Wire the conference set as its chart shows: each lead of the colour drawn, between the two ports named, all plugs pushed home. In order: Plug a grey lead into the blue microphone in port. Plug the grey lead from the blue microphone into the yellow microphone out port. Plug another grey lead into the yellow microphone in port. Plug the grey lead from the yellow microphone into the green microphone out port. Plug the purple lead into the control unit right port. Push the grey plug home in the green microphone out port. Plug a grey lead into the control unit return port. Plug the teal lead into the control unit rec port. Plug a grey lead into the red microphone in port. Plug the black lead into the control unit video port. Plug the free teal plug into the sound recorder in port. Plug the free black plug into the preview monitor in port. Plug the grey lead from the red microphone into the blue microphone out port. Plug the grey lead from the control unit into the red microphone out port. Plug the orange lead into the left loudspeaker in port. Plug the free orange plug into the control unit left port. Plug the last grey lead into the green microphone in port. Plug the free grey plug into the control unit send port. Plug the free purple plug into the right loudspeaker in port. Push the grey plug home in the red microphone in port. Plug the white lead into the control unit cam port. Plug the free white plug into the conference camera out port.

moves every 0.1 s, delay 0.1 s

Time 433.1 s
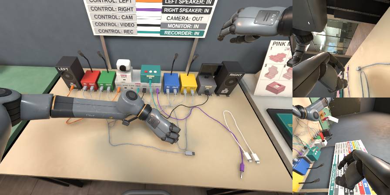C550 R570549355504568573408474530011t516527623i525565625m506544574r487541567e616511232 L528624303573568508463529588013t517474623i525434625m506456575r487460567e408568299 E500550

L526521483501511500500
L520523486501507500500
L513520490501504500500
L508514494
L505508497
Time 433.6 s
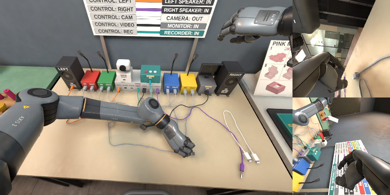C550 R570549355504568573408474530011t516527623i525565625m506544574r487541567e616511232 L541635294573568495481527594013t517474623i525434625m506456575r487460567e425575304 E500550

L502503499500500500500
hold
hold
hold
L501506499500501500500
L503512498500502500500
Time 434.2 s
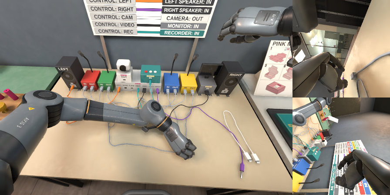C550 R570549355504568573408474530011t516527623i525565625m506544574r487541567e616511232 L542637293573568495482527594013t517474623i525434625m506456575r487460567e427576304 E500550

L503515498500502500500
L502514498500502500500
L501511500
L500509500
L500507500
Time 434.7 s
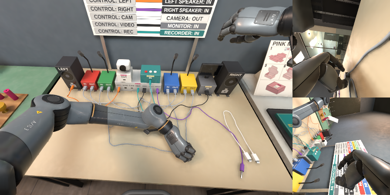C550 R570549355504568573408474530011t516527623i525565625m506544574r487541567e616511232 L543644292573568492485527595013t517474623i525434625m506456575r487460567e431580303 E500550

L500505500
Lt501500501
Lt502501501
L501503500t502497501i499505500
Lt502496501
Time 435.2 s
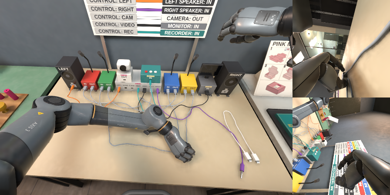C550 R570549355504568573408474530011t516527623i525565625m506544574r487541567e617511232 L543645292573568493485527595012t515473623i525434625m506456575r487460567e431581303 E500550

R501500500 Lt502496500i499506500
Lt503494500i500506500
Lt503494500i500506500
Li499506500
Lt503492498i499508497r500500499
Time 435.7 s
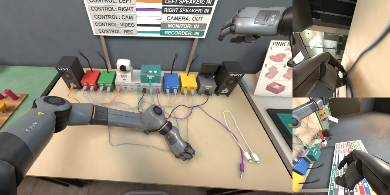C550 R570549355504568573408474530011t516527623i525565625m506544574r487541567e616511232 L543646292573568493485527595004t514469624i525441626m506456575r487460567e431581303 E500550

Lt504481494i498519492m500500497r500500497
Lt506471489i498528486
Lt507470488i498529485m500500497r500500497
Lm500500497r500500497
Lt509471489m500500497r500500497
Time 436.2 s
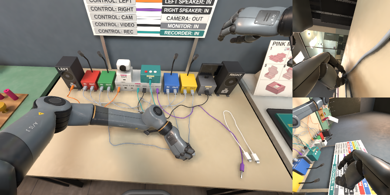C550 R570549355504568573408474530011t516527623i525565625m506544574r487541567e616511232 L543646292573568492485527595000t511466623i524444625m506456571r487460563e431581303 E500550

Lt509472489m500500497r500500497
Lm500500497r500500497
hold
Lm500500497r500499498
L500496500
